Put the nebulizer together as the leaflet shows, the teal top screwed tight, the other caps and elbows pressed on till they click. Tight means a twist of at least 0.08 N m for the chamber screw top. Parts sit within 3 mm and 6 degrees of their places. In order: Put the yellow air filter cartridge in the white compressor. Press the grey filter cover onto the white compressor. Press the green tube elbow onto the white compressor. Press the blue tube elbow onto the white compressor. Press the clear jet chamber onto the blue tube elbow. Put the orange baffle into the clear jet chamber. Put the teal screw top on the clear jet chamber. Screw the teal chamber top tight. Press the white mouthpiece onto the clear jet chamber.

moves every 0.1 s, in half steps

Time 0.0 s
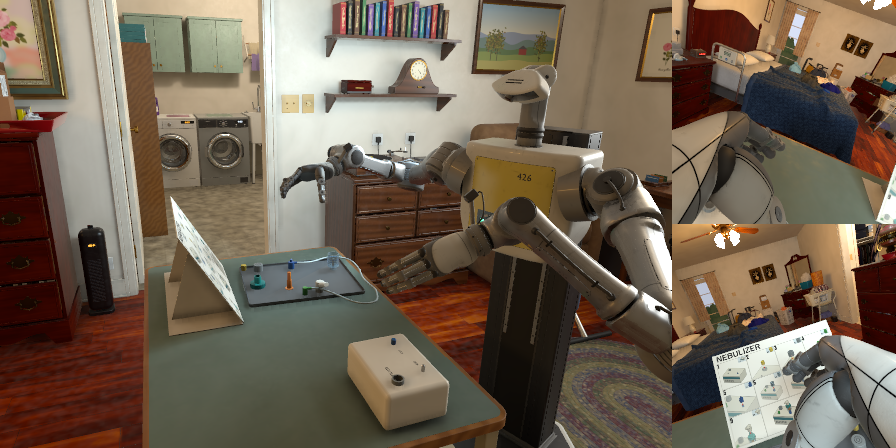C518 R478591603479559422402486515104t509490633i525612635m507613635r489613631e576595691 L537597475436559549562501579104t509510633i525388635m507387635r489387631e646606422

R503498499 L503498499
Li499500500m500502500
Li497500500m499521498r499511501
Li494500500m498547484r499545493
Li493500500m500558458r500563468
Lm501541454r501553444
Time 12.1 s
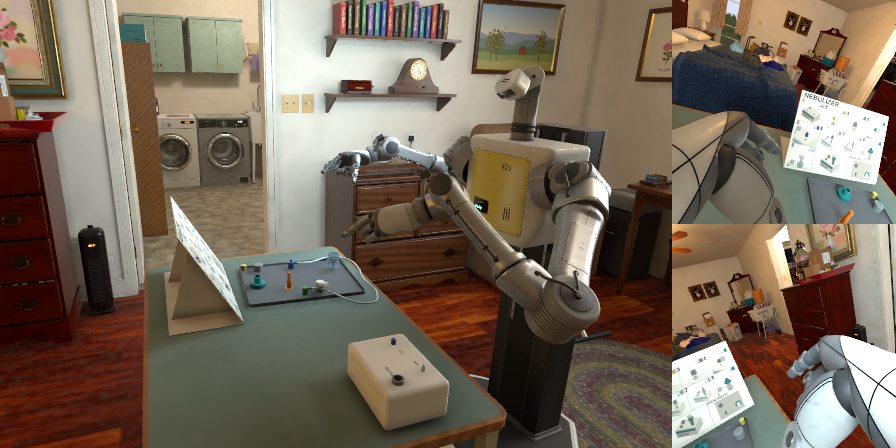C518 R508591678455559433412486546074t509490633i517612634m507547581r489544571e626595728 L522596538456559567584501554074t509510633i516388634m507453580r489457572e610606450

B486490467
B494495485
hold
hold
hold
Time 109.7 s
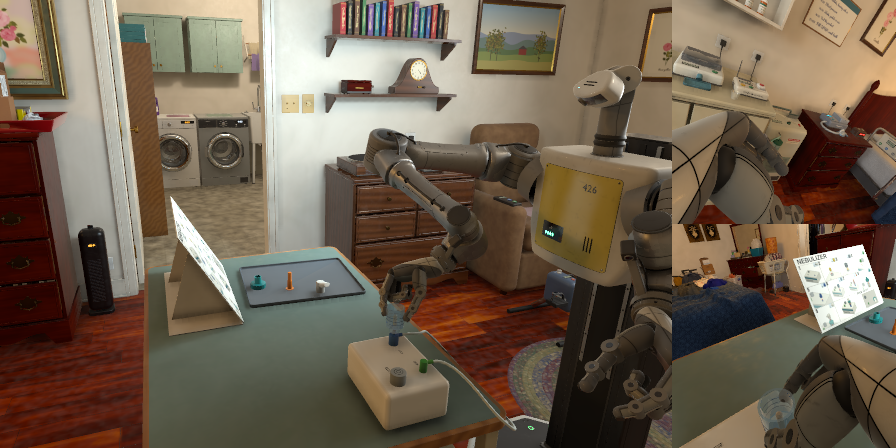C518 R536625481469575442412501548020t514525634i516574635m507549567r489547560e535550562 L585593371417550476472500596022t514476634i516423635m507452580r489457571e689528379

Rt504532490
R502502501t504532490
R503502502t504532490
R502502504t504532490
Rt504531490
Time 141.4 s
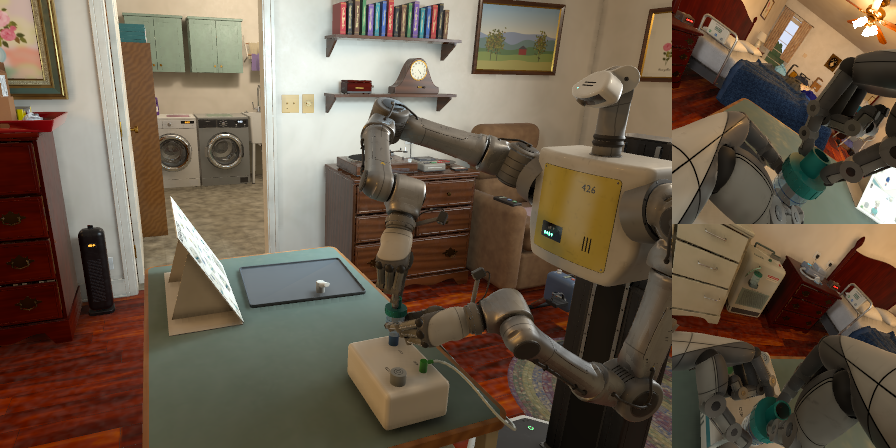C518 R536616480501600500461500408007t516534634i517566635m507549568r489547560e539532583 L537630479430534562566499575021t514476634i516427635m507452567r489453560e663662468

R504500501500566500500t499516495i503484494 Lt496477494
R503498499502584501500t499516495 Lt496477494
R501498498502600501500t499516495 Lt496477494
R502498497501608503500t499516495 Lt496477494
R501498498502610504500t499516495 Lt496477494
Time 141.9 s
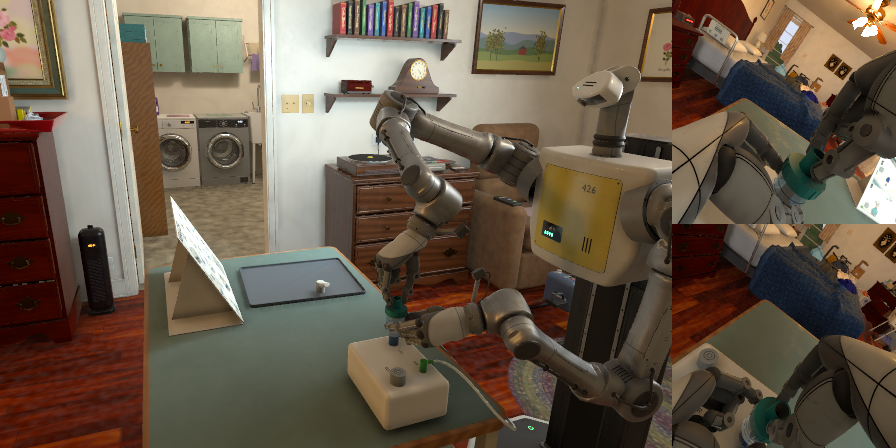C518 R536616480501600498405501468008t516534634i518566635m507549568r489547560e541527567 L537630479430534562566499575021t514476634i516427635m507452567r489453560e663662468

R503498499503610502500t499516495e520504387 Lt496477494
R503498499504612501500t499517495i501485495 Lt496477494
R503498499504612501500t499517495 Lt496477494
R502498501503610502500t499517495 Lt496477494
R503498502502610501500t499517495e515538430 Lt496477494
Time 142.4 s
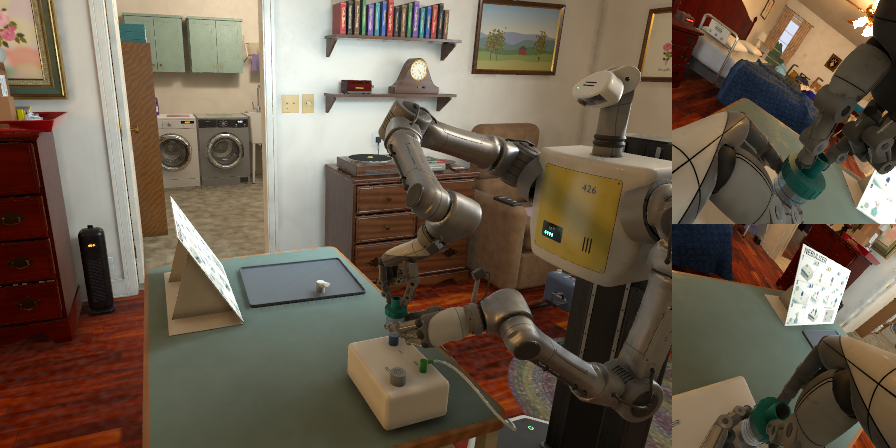C518 R536616480500600499423501564008t516533634i517565635m507549568r489547560e545531543 L537630479430534562566499575021t514476634i516427635m507452567r489453560e663662468

R503500502503610499500t499517495e520526436 Lt496477494
R503500502503610499500t499517495e525512439 Lt496477494
R503498502502610501500t499517495e519516455 Lt496477494
R502498501500582500500t499517495 Lt496477494
R501498503501538498500t499517495 Lt496477494
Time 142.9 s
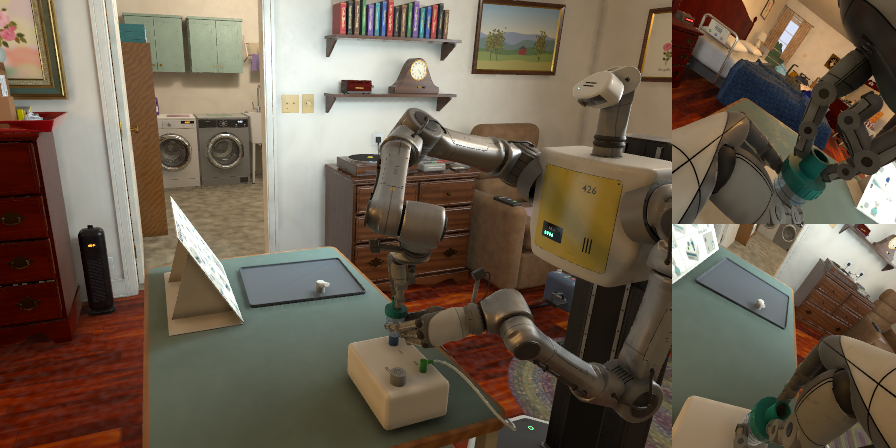C518 R536617480500600500498500600008t516533634i517566635m507549568r489547560e549536531 L537630479430534562566499575021t514476634i516427635m507452567r489453560e662662468

R501498503t499517495 Lt496477494
R502498501500502500500t499517495 Lt496477494
Rt499517495 Lt496477494
Rt499516495i503485495 Lt496477494
Rt499508498i501493498 Lt496477494
Rt500499500i499500500 Lt496477494
Ri499500500 Lt496477494
Ri500501500 Lt496477494
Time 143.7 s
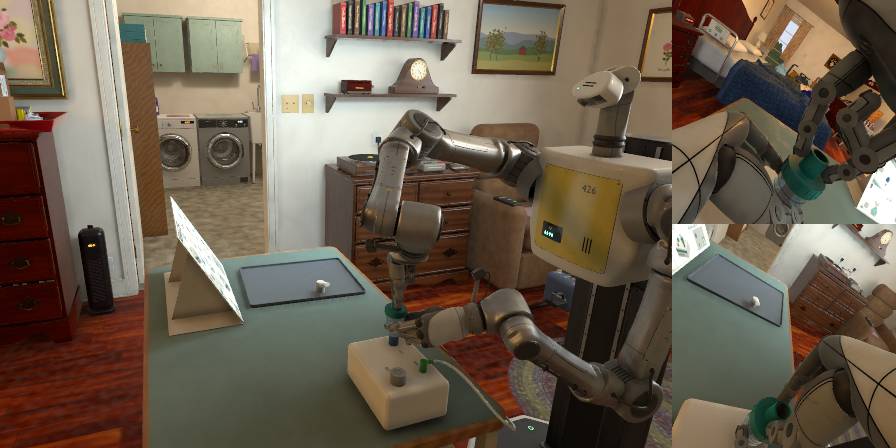C518 R536617480500600500500500600011t515532634i517568635m507549568r489547560e549537531 L537630479430534562566499575021t514476634i516427635m507452567r489453560e662662468

Rt500499500 Lt496477494
Ri500501500 Lt496477494
Rt499495500i500505500m500500501r500499501 Lt496477494
Ri499506500m500499505r500498505 Lt495477494
Rt500497500i500505500m500499504r500497507 Lt495477494
Ri500502500m500499508r500497507 Lt495477494
Rm500500505r500499506 Lt495477494
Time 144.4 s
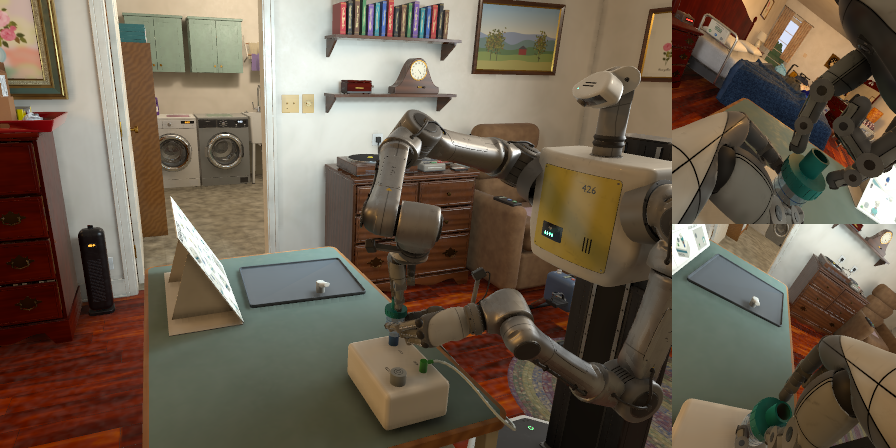C518 R536617480500600500500500600018t515527634i516574635m507547573r489544567e549537531 L537630479430534562566499575021t514476634i516427635m507452567r489453560e663662468

R503496502m499501504 Lt495477494
R502496501498474499500m499500502 Lt495477493
R502498501498434499500m500500502r500500501 Lt495477493
R503498502499408502500m500500502 Lt495477494
R503496502499402502500m500500502 Lt495476494
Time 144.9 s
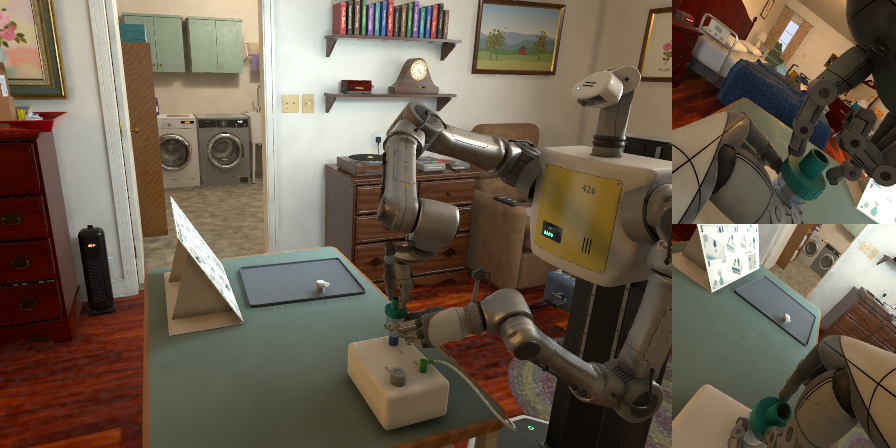C518 R536617480500600500461501592018t515527634i517574635m507547578r489543571e549531533 L537630479430534562566499575021t514476634i516427635m507452567r489453560e663662468

R502496501500402500500m500500502e503452531 Lt495477494
R502498501500400500500 Lt495477494
R502498501499400502500 Lt495476494
R502496501499402502500 Lt495476494
R502496501500402500500 Lt495476494
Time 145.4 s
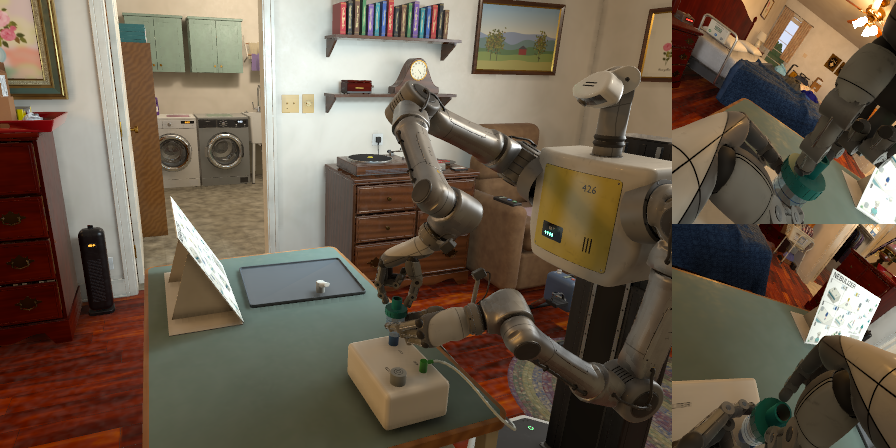C518 R536616480500600500403500524018t515527634i517574635m507547580r489543571e548520546 L537630479430534562566499575021t514476634i516427635m507452567r489453560e663662467

R502498501498402499500 Lt495476494
R503498502498402499500e479496590 Lt495476493
R502498504497402501500 Lt495476493
R502498504498402499500 Lt495476493
R503500502498404499500e482520585 Lt495477494
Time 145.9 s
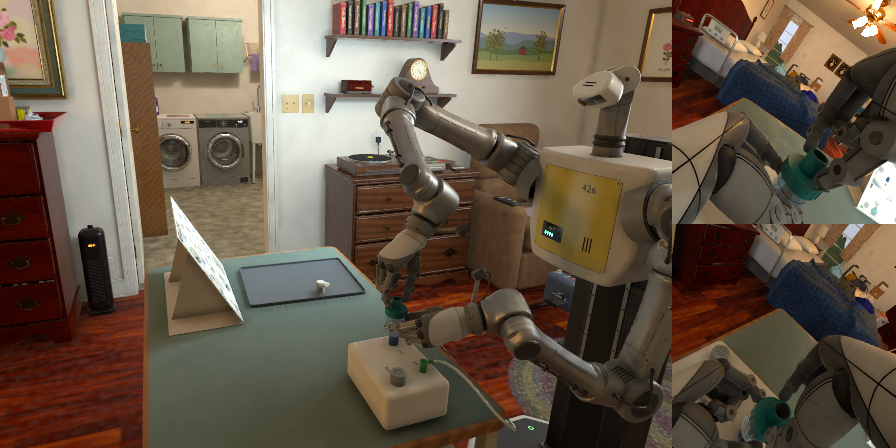C518 R537616480500600502422501438018t515527634i517574635m507547580r489543571e544520568 L537630479430534562566499575021t514476634i516427635m507452567r489453560e663662467

R499498502497426498500 Lt495477494
R497498501497464498500 Lt495477494
Lt495477494
R503500499 Lt495477494
Lt495477494
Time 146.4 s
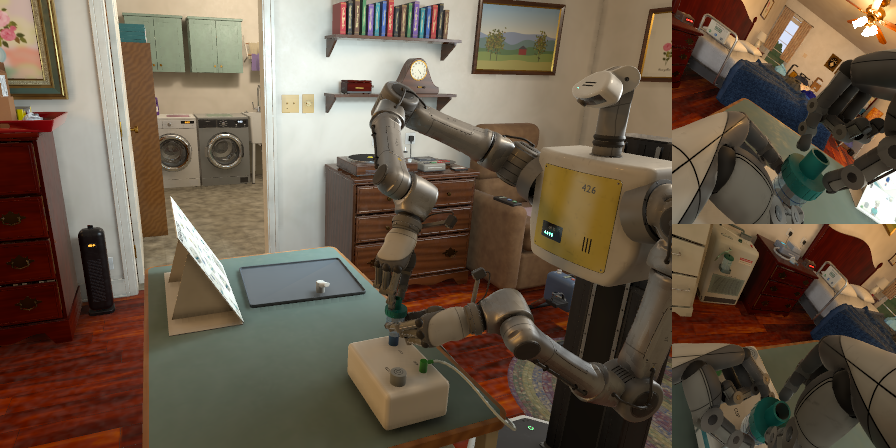C518 R536616480500600501447500415018t515527634i517574635m507547580r489543571e542522576 L537630479430534562566499575021t514476634i516427635m507452567r489453560e663662467

Lt495477494
R503500502t500505499i500495499 Lt495477493
Rt500501500i500499500 Lt495477493
Rt501504500i500496500 Lt495477494
Ri500497501 Lt495477494
Rt501503500i500496500 Lt495477494
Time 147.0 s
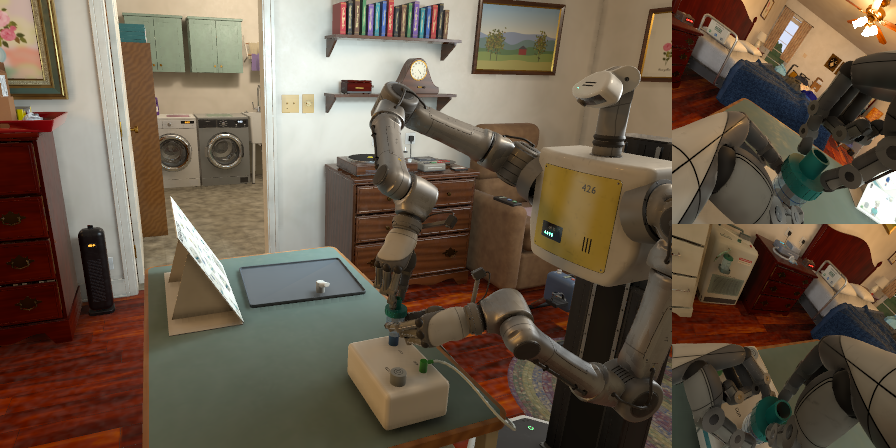C518 R536617480500600500446500416012t515531634i517570636m507547580r489543571e542522576 L537630479430534562566499575021t514476634i516427635m507452567r489453560e663662468

Rt500503500i500495500 Lt495477494
Rt500503501i500494500 Lt495476494
Rt501503501i500499500 Lt495476494
Rt500503499i501495498 Lt495476494
Rt501509497i502489496m500500498r500500498 Lt495476494
Rt501515494i502483494m500500496r500500497 Lt495476493
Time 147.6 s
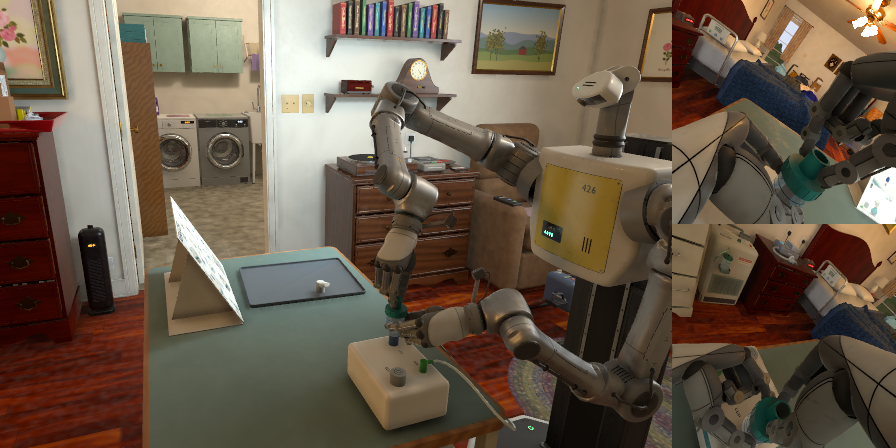C518 R536617480500600500446500416007t516534634i517567635m507547579r489544570e542522576 L537630479430534562566499575021t514477634i516427635m507452567r489453560e663662468

R504500501500520500500t501516494i502482494r500500497 Lt495476493
R504500501500558500500t501516495i503482494m500500497r500500497 Lt495476493
R504498498500586500500t501516495m500500497r500500497 Lt495476494
R504498498502598501500t501516495m500500497r500500497e517486409 Lt495476494
R504498498501600503500t501516495m500500497r500501497 Lt495476494
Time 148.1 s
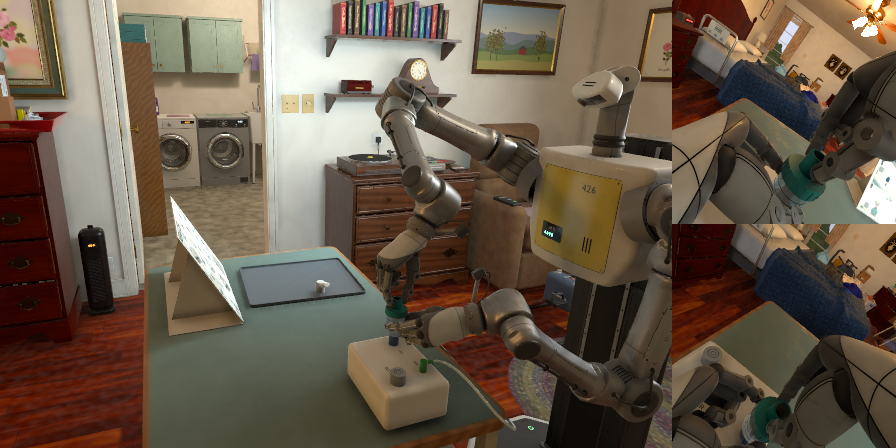C518 R536617480501600499407501464007t516534634i517566635m507548574r489544565e544519564 L537630479430534562566499575021t514477634i516427635m507452567r489453560e663662468

R503498499502600504500t501516495m500500497r500501497 Lt495476494
R503498499503600502500t501516495m500500497r500501497 Lt495476493i504522493
R503500499503602499500t501517495m500500497r500501497e520520412 Lt495476493
R503500499503602499500t501517495i502484495m500500497 Lt494476493
R503498499502600501500t501517495m500501497r500501499 Lt494476494
